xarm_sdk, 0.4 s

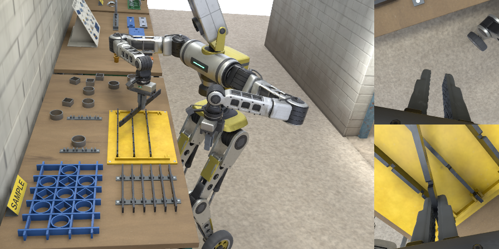R 319 -123 90, 0 0 -100, 48 -88 0, 6. L 325 345 151, 0 0 -100, -86 -51 0, 18. Base. Camera 1223 1248 975, -56 -65 -51, -79 61 10
right.set_servo_cartesian([319.3, -122.8, 89.8, 179.9, 0.2, 28.6])
right.set_gripper_position(45)
left.set_servo_cartesian([325.4, 345.3, 151.5, 179.8, 0.2, -59.5])
left.set_gripper_position(138)
base.move(0.0, 0.0, 0.0)

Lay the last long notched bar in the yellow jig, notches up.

right.set_servo_cartesian([304.1, -32.6, 90.9, 179.9, -0.2, 46.7])
right.set_gripper_position(0)
left.set_servo_cartesian([325.2, 345.4, 151.3, 179.8, 0.1, -59.5])
